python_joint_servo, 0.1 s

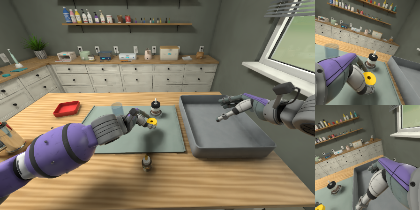R joints 63 80 -34 129 52 -45 103, 520 -228 174, 36 68 -64, 88 -47 0, 96, tips 15 -12 123, 21 106 124, 4 106 125, -12 107 122. L joints 74 44 -60 119 22 -58 111, 558 35 74, 27 -71 -65, -93 -36 0, 25, tips 15 -18 124, 15 -73 125, 7 -43 66, -10 -41 57. Torso joints 418. Base. Head 1 35. Camera 179 1 435, 81 1 -58, 1 -100 0
right.servo_j([1.094, 1.403, -0.595, 2.249, 0.906, -0.785, 1.789])
right.gripper.move(0.096)
right.move_thumb(0.015, -0.012, 0.123)
right.move_index(0.021, 0.106, 0.124)
right.move_middle(0.004, 0.106, 0.125)
right.move_ring(-0.012, 0.107, 0.122)
left.servo_j([1.300, 0.761, -1.049, 2.070, 0.386, -1.007, 1.938])
left.gripper.move(0.025)
left.move_thumb(0.015, -0.018, 0.124)
left.move_index(0.015, -0.073, 0.125)
left.move_middle(0.007, -0.043, 0.066)
left.move_ring(-0.010, -0.041, 0.057)
torso.move(0.418)
base.move(0.000, 0.000, 0.000)
head.move(0.013, 0.619)

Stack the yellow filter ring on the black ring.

right.move_ring(-0.013, 0.107, 0.122)
left.servo_j([1.386, 0.717, -1.016, 1.965, 0.472, -1.031, 1.887])
left.gripper.move(0.010)
left.move_thumb(0.016, -0.035, 0.120)
left.move_index(0.017, -0.055, 0.121)
left.move_middle(0.007, -0.043, 0.064)
head.move(0.012, 0.617)
